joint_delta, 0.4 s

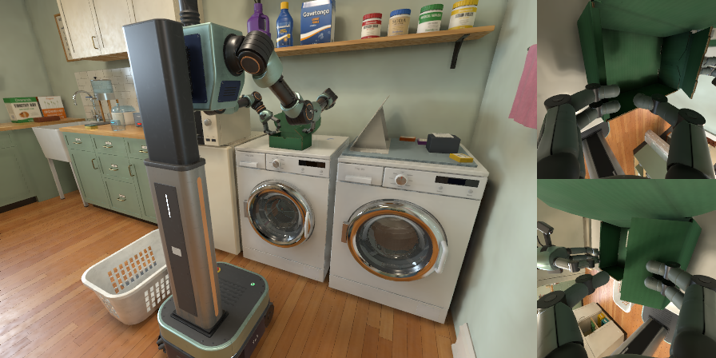R joints 44 11 59 55 -93 88, 662 -165 976, 18 71 -68, 15 -70 -70, 46, tips 0 -31 135, 12 33 139, -12 32 136. L joints 50 -12 47 27 -88 94, 653 -17 936, 5 -58 -81, -11 -81 57, 16, tips 0 17 130, 12 -16 131, -12 -15 131. Torso joints 745. Base. Camera -686 -680 1195, 82 45 -35, 47 -88 -3

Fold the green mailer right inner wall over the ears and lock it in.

R517485462457489250495t500502497i500497497m500499499 L500505472514521485512t500500500i500500500m500475509 T499 B500500500
